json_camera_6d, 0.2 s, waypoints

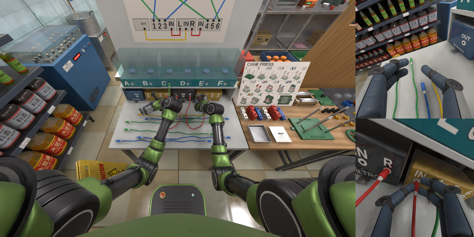R 156 -146 867, 5 -55 83, 89 -36 -29, 7, tips 0 -8 145, 12 19 147, -12 12 146. L -215 -59 744, -91 22 34, 18 -53 83, 26, tips 0 22 145, 12 -21 147, -12 -21 147. Base. Head 0 55. Camera 1503, 0 -57 -82
{"right": {"position": [0.156, -0.146, 0.867], "rotation": [-0.458, -0.755, -0.469, 0.887, -0.358, -0.290], "gripper": 0.007, "thumb": [0.000, -0.008, 0.145], "index": [0.012, 0.019, 0.147], "middle": [-0.012, 0.012, 0.146]}, "left": {"position": [-0.215, -0.059, 0.744], "rotation": [-0.363, -0.816, -0.449, 0.181, -0.535, 0.825], "gripper": 0.026, "thumb": [0.000, 0.022, 0.145], "index": [0.012, -0.021, 0.147], "middle": [-0.012, -0.021, 0.147]}, "base": [0.000, 0.000, 0.000], "head": [-0.002, 0.958]}

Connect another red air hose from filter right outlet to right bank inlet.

{"right": {"position": [0.158, -0.151, 0.870], "rotation": [-0.449, -0.754, -0.480, 0.892, -0.352, -0.283], "gripper": 0.000, "thumb": [0.000, 0.005, 0.139], "index": [0.012, 0.019, 0.146], "middle": [-0.012, -0.007, 0.137]}, "left": {"position": [-0.214, -0.059, 0.744], "rotation": [-0.353, -0.822, -0.446, 0.193, -0.531, 0.825], "gripper": 0.026, "thumb": [0.000, 0.022, 0.145], "index": [0.012, -0.021, 0.147], "middle": [-0.012, -0.021, 0.147]}, "base": [0.000, 0.000, 0.000], "head": [-0.005, 0.958]}
